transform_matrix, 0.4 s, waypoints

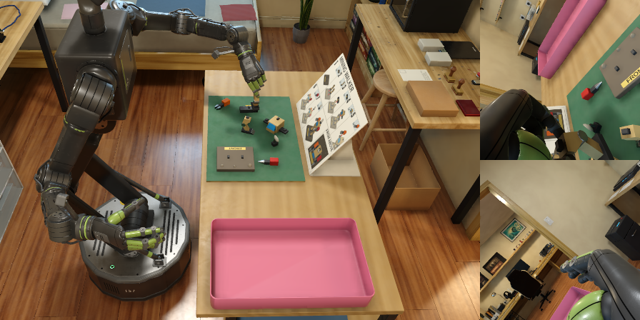R 219 -539 1097, 87 49 4, 49 -87 10, 96, tips 15 -12 123, 21 106 124, 4 106 125, -13 107 122, -28 104 102. L 536 121 984, 39 -8 -92, -12 98 -13, 10, tips 15 -29 124, 15 -63 124, 6 -45 63, -10 -42 56, -22 -42 51. Base. Camera 383 -1183 1963, 6 69 -72, 100 -4 4
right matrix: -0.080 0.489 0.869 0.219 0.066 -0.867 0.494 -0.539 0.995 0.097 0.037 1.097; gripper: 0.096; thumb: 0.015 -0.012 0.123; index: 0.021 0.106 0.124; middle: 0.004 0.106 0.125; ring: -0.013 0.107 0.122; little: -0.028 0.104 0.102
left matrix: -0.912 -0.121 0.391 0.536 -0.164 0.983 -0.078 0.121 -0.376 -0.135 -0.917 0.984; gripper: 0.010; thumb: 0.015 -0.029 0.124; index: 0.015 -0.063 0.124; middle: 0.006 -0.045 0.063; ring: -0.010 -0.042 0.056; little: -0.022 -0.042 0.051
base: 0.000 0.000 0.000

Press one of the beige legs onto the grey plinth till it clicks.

right matrix: -0.080 0.489 0.868 0.219 0.066 -0.867 0.494 -0.539 0.995 0.097 0.037 1.097
left matrix: -0.927 -0.041 0.373 0.456 -0.089 0.990 -0.113 -0.022 -0.365 -0.138 -0.921 0.973; gripper: 0.000; thumb: 0.019 -0.058 0.112; index: 0.020 -0.036 0.112; little: -0.021 -0.041 0.052
